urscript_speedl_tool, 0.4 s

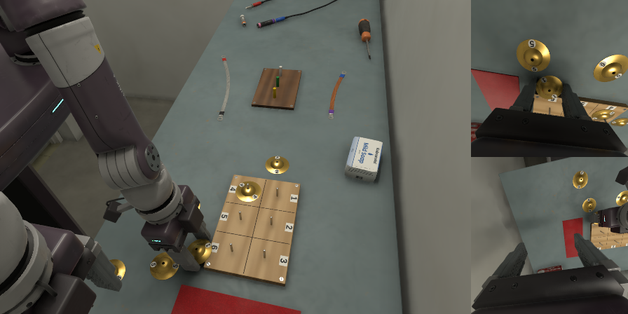R -183 347 101, 0 100 0, 24 0 97, 94. L -116 538 288, 23 97 -6, 25 0 97, 51. Camera 555, -6 73 68, 100 9 0

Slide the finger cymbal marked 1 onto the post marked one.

speedl(in_tool([0.000, 0.000, 0.000, 0.00, 0.00, 0.00]), a=5) # right
rq_move(0) # right
speedl(in_tool([-0.019, 0.001, -0.074, 0.00, 0.00, 0.00]), a=5) # left
rq_move(133) # left
